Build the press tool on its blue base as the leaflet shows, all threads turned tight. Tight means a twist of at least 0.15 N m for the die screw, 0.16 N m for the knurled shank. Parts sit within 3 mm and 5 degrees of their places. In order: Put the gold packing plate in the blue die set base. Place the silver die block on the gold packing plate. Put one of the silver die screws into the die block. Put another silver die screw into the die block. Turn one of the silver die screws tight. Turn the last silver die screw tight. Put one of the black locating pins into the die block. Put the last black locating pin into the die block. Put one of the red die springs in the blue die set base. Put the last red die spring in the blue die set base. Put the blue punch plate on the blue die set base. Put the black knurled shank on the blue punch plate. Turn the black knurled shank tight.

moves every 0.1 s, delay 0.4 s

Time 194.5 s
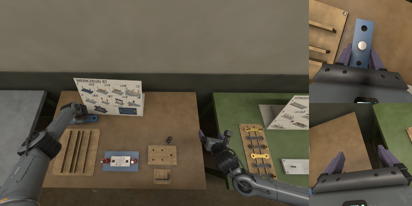C570 R575684272509578562599500486094e640601208 L357739301446584494489500599048e397626249 E500569

hold
hold
L500492498
L500484497
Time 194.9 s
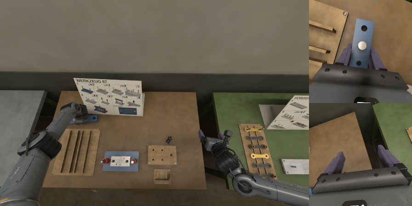C570 R575684272509578562599500486094e640601208 L357739301446584494489500599048e397626249 E500569

L497477500
L497473503
L499481503
hold
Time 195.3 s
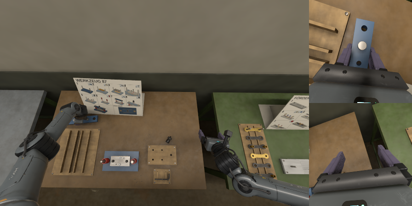C570 R575684271510578562599499486094e639601208 L357738300446584493489501599048e396626248 E500569

L500496503500500500500
L499495503
L500494502501500498500
L507488501503500495500
